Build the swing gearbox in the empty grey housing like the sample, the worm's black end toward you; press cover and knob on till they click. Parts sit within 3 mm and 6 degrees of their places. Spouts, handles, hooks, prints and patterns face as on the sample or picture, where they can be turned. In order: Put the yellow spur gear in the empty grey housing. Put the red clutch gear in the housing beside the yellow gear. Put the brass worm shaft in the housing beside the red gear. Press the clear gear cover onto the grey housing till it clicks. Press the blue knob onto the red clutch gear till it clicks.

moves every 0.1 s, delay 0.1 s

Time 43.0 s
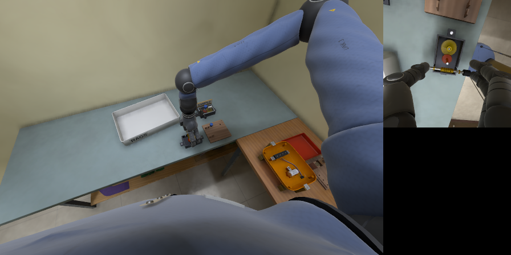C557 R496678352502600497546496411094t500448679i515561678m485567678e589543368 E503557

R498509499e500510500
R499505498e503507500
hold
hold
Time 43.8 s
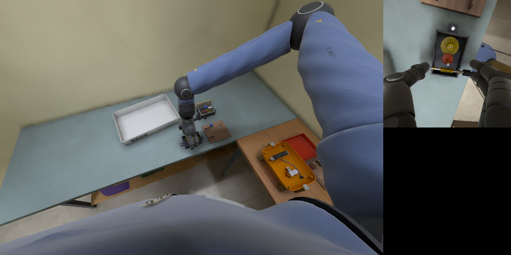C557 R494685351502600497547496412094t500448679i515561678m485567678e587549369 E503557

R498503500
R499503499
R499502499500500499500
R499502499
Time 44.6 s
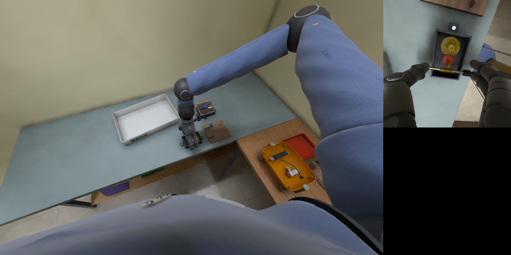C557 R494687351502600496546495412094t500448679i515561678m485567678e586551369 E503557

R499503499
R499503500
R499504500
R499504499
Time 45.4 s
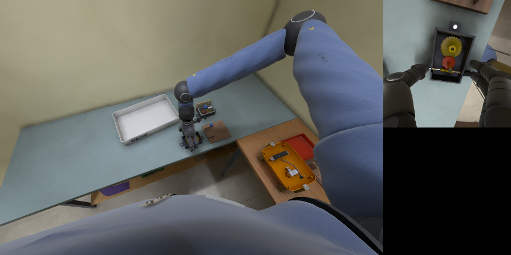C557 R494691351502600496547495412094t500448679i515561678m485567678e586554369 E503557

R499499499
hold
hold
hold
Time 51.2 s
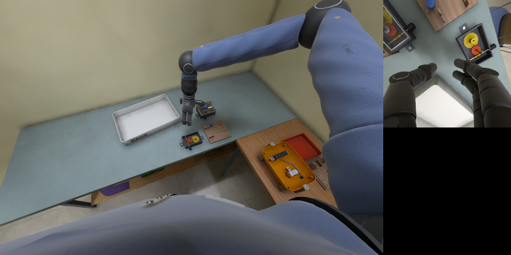C557 R495675380498600494469494405034t500467677i515524679m485523678e594547366 E503557

R500499535501528500500t500503500i500499500m500499500
R500499534500528500500t500503500
R499499534500527500500
R499499534501527500500e495508502
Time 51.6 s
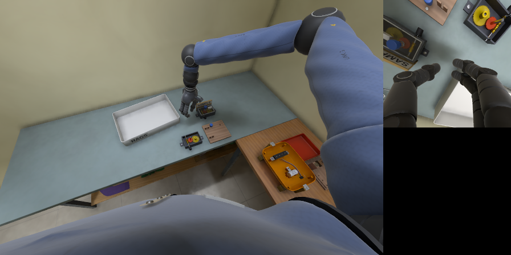C557 R495675395495600495432493427025t500474677i515522678m485522678e595552366 E503557

R500500534501527500500e494507502
R500499534501527500500
R499499534500528500500
R499500534500528500500
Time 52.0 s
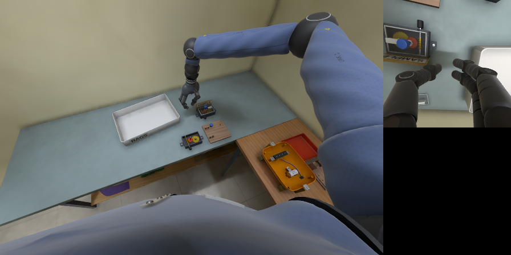C557 R496675411494600497408493461023t500477677i515522678m485522678e593555367 E503557

R500499534501528500500
R500499533501527500500e485500504
R499499533501527500500e481494505
R499498534501527499500e480501503
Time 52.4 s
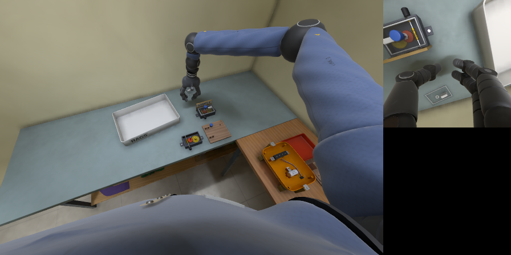C557 R496676426493600499400493504023t500477677i515522678m485522678e587558368 E503557

R500499534501527500500e480508504
R500499534501528500500
R500500534501528500500
R499500533501527500500
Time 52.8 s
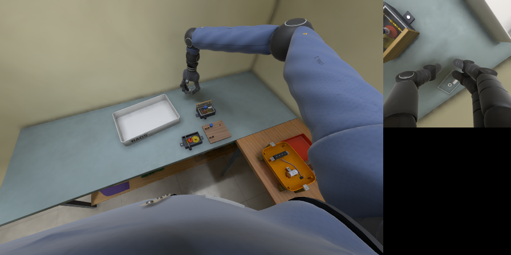C557 R496676442493600502411493545023t500477677i515522678m485522678e579559369 E503557

R499500531501527500500
R499503527501527499500
R499506522501524499500
R499512516502514500500
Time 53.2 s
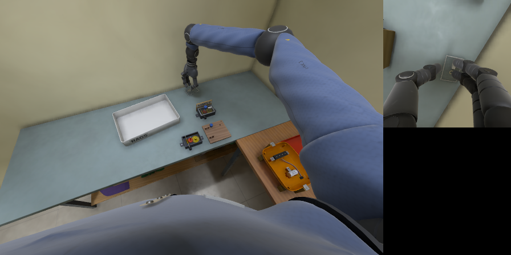C557 R497677457495600505438493578023t500477677i515522678m485522678e567564370 E503557

R500518511
R500516505501500499500
R499510501
R499504498
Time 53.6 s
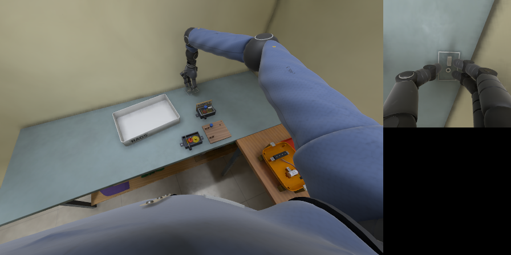C557 R497684462496600506448493585023t500477677i515522678m485522678e560570370 E503557

hold
hold
R499499499
hold
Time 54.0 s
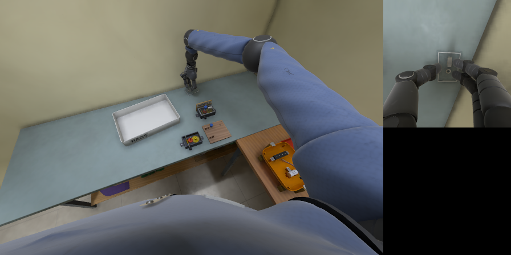C557 R497685462496600507448492585023t500477677i515522678m485522678e560571370 E503557

R497501500
R495504501
R494509501
R495512501
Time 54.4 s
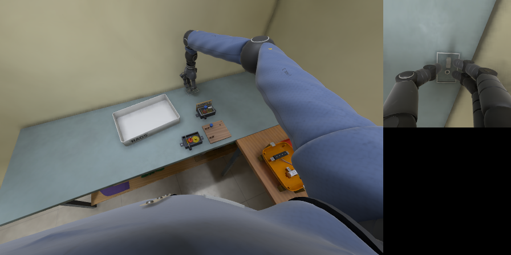C557 R496686463496600506448492585023t500477677i515522678m485522678e557571370 E503557

R497511500
R499508499
hold
hold
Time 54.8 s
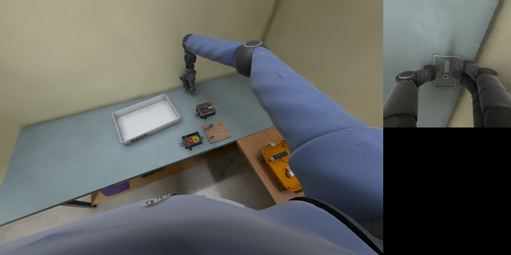C557 R495692464496600506448493585023t500477677i515522678m485522678e554575369 E503557

hold
R499499498
hold
R499499497
hold
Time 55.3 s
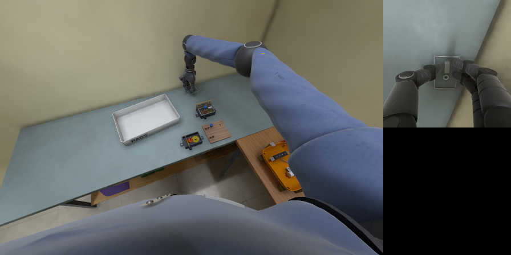C557 R495692464496600507448492585023t500477677i515522678m485522678e554575369 E503557

hold
hold
R499499499499501500500t500505500i500494500m500494500
R499499500499501499500
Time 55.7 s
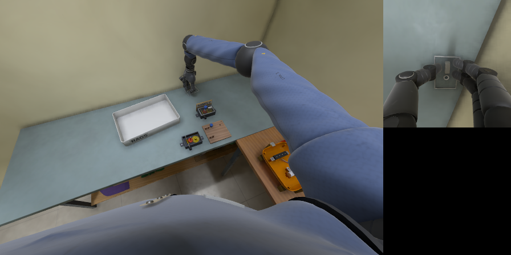C557 R495692463496600507448492585023t500477677i515522678m485522678e554575369 E503557

R499498500499500499500t500506500i500494500m500494500
Rt500505500i500494500m500494500
Rt500505500i500494500m500494500
Rt500501500i500494500m500498500
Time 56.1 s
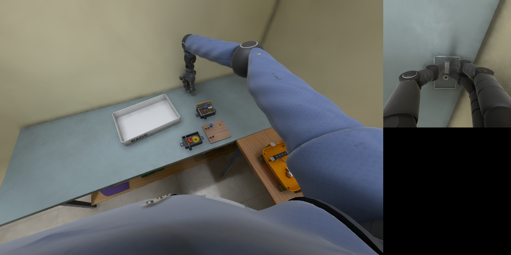C557 R495692464497600505448494585011t500483677i515516679m485516679e551575369 E503557

Rt500504498i500497498m500497498
Rt500511495i500493496m500493496
Rt500517493i500490495m500489495
R499499498t500516493i500488495m500488495
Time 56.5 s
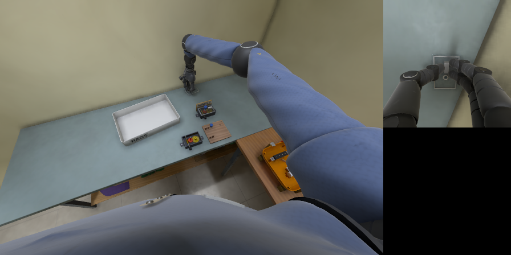C557 R495692464497600505448494585008t500484677i515514678m485514678e551575369 E503557

hold
hold
hold
hold
hold
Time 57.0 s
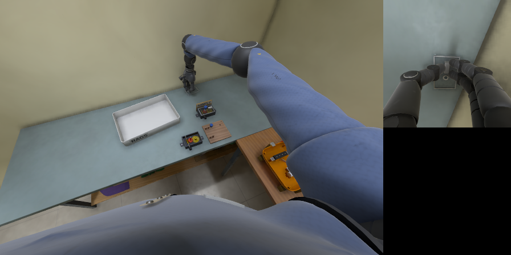C557 R495692464497600505448494585007t500485676i515513678m485514678e551575369 E503557

R500498498
hold
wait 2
R499494497
R500488497e498493501
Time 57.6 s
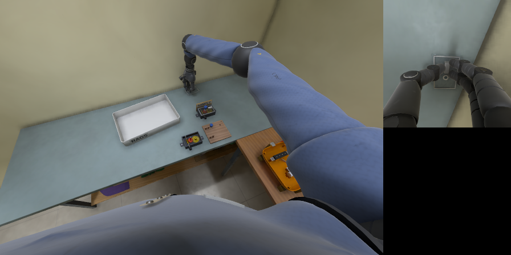C557 R495692464497600505448494585007t500485676i515513678m485514678e551575369 E503557

R501480496
R501472494
R501464491e512477503
R502462488500499500500e516472503
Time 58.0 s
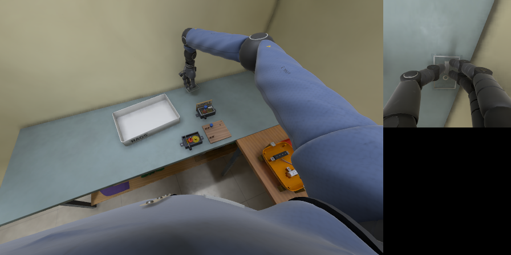C557 R495682462497600505448494585007t500485676i515513678m485514678e557569370 E503557

R502467483500495500500e519479502
R502477479499489500500e518488500
R502485476499481500500
R502490473499474500500
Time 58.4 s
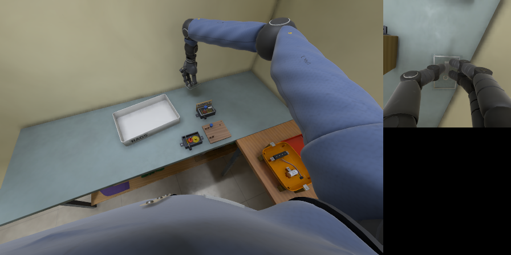C557 R497670455496600505438493578007t500485676i515513678m485514678e568559371 E503557

R502495469499472500500
R502497466499472500500
R502498466500472500500
R502498466500472500500
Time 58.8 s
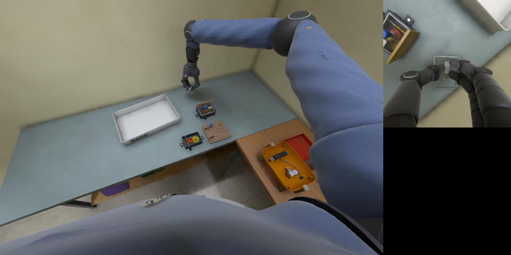C557 R498669441495600503411494545007t500485676i515513678m485514678e580554369 E503557

R502499465499471500500e516491498
R502499465499472500500e514490497
R502498466499472500500e513492497
R501498466499472500500e511493497
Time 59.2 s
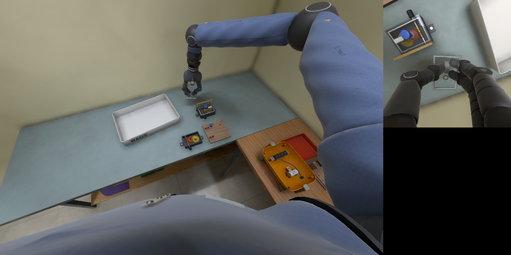C557 R499668426494600501400494503007t500485676i515513678m485514678e589549368 E503557

R502500465499472500500e511494497
R503499466499472500500e511491497
R502498466499472500500e507490498
R502499464499472500500e509491497
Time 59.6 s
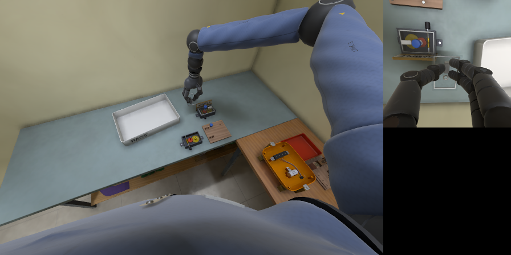C557 R500668411494600498408494460007t500485676i515513678m485514678e595544366 E503557

R502498465500473500500
R503499464500472500500
R503497464499472500500
R502499463499472500500
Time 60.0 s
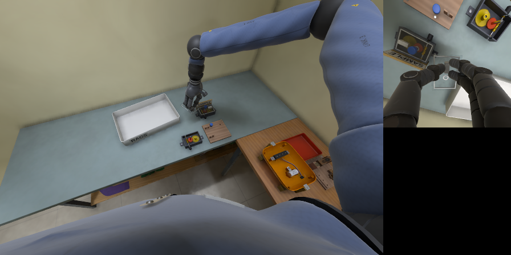C557 R502667395496600496434494425007t500485676i515513678m485514678e599539365 E503557

R502499464499473500500e501491499
R503499463499473500500e500490499
R502498463500472500500e500492499
R503499463500472500500e500493499
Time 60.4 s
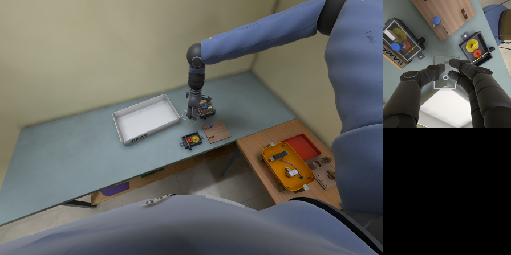C557 R503669379498600494471494405007t500485676i515513678m485514678e600536364 E503557

R503498465500472500500e499492499
R502499466499472500500e497494500
R502501468499472500500e497495500
R502503473500474500500
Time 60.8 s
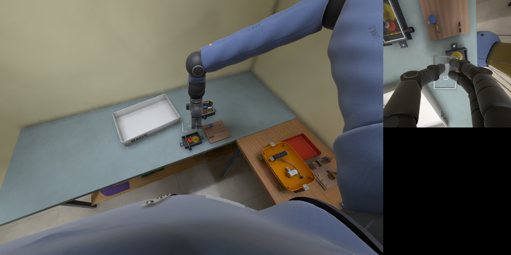C557 R505669364501600494515494401007t500485676i515513678m485514678e599532364 E503557

R501509478500483500500
R500513483499493500500
R500513489
R500510497
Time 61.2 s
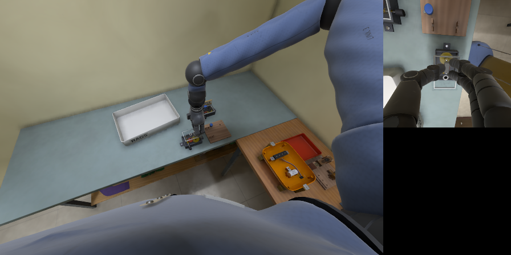C557 R506673356502600494536493407007t500485676i515513678m485514678e597532365 E503557

R499505499
hold
hold
hold
hold
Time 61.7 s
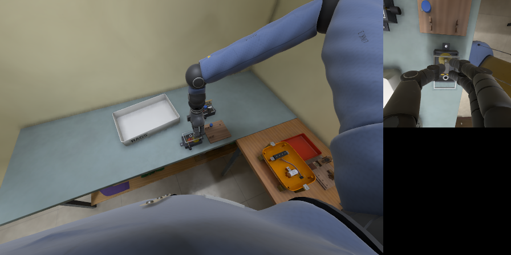C557 R506675355502600493536493407007t500485676i515513678m485514678e597535365 E503557

R499499500
R499499501
hold
hold
hold
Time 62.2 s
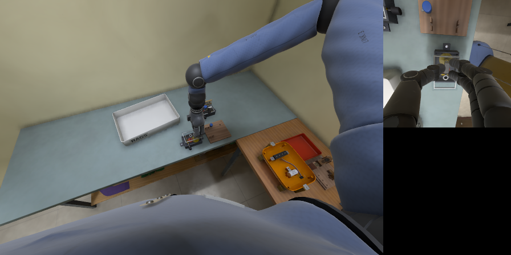C557 R506675356502600493535493407007t500485676i515513678m485514678e597535365 E503557

R499500498
R498502498
R498503498500499500500
R499504498
R499503498
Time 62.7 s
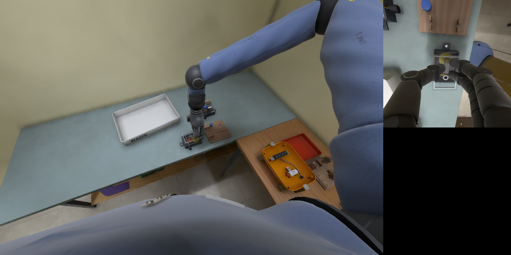C557 R506677355502600493536493407007t500485676i515513678m485514678e597536365 E503557

R499502499
R499502499
R499502499
R499502499
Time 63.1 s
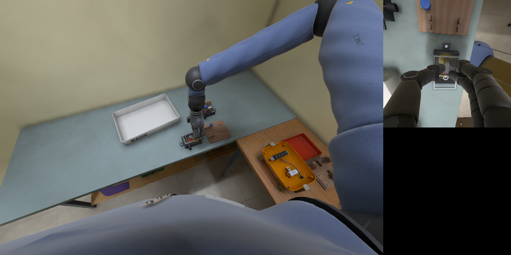C557 R506678355502600493536493407007t500485676i515513678m485514678e596537365 E503557

R499503499
R499503499
R499504499
R499504499
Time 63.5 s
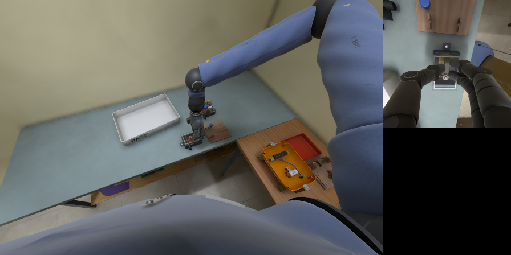C557 R506680355502600493536493407007t500485676i515513678m485514678e596539366 E503557

R499504499
R500504499e501502500
R500504499
R499504500
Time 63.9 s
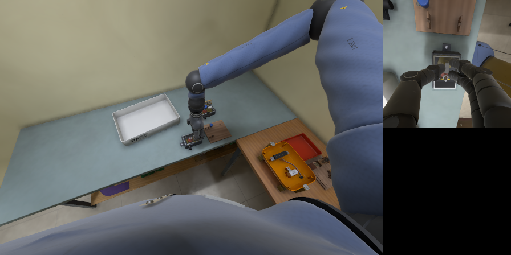C557 R506682355502600493536493407007t500485676i515513678m485514678e596540366 E503557

R498504499
R498504499
R499504499
R499499499
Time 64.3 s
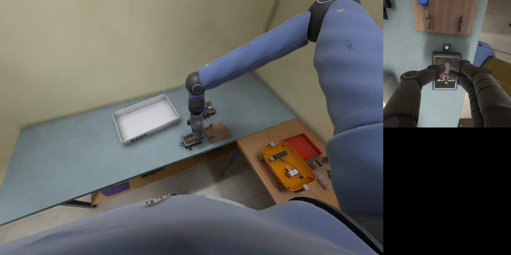C557 R506684355502600493536493407006t500485676i515514678m485514678e595541366 E503557

hold
hold
hold
hold
hold
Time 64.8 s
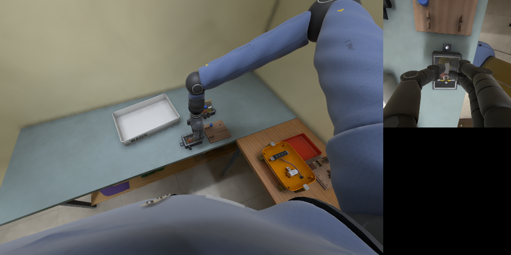C557 R506684355502600493536493407006t500485676i515514678m485514678e595541366 E503557

R498502498502500497500
R498505498503500494500t500522489i500482492m500483493
R497508498502500494500t500526487i500479490m500480492
R498511499502500496500i500478490m500480492
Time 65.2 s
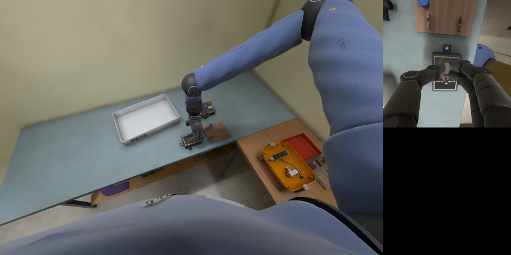C557 R505685355507600496536494407006t500486676i515514678m485513677e590541368 E503557

R499514499501500498500t500525487i500479490m500479491
R500516498i500478490
R500516498
hold
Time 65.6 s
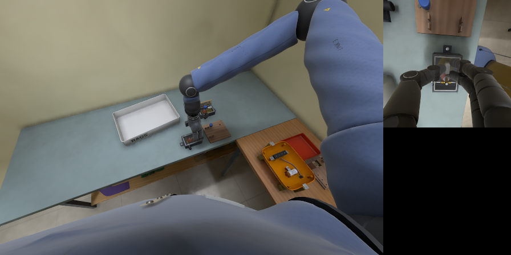C557 R505685357509600498536495407005t500487675i515514678m485514677e587541369 E503557

R500511498499500500500
R500505498498500502500
R500500498497500504500
R500496499498500505500
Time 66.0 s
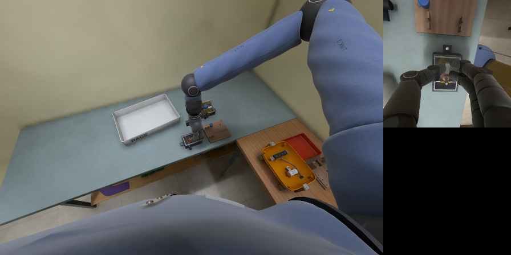C557 R506685356506600495536494407005t500486675i515514677m485514677e590541368 E503557

R500496499499500504500
R499496499
hold
hold
